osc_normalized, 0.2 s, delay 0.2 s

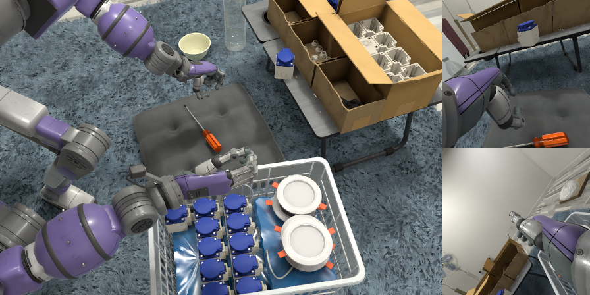R 529 197 508, -4 100 0, 100 4 0, 0, tips 65 96 79, 23 80 105, 5 84 111, -13 78 106. L 305 521 224, 27 -3 -96, -35 -93 -7, 15, tips 17 -25 106, 17 -67 108, 6 -43 74, -10 -40 66. Camera 751 -225 1166, -29 50 -82, 89 44 -4

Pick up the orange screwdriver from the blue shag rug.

[0.000, 0.000, 0.000, 0.000, 0.000, 0.000, 1.00, 0.000, 0.000, 0.000, 0.000, 0.000, 0.000, 0.000, 0.000, 0.000, 0.000, 0.000, 0.000, -0.080, -0.056, -0.256, 0.016, 0.108, -0.108, 0.73, 0.000, 0.000, 0.000, -0.004, -0.007, 0.002, -0.006, 0.000, 0.001, 0.000, 0.000, 0.008]
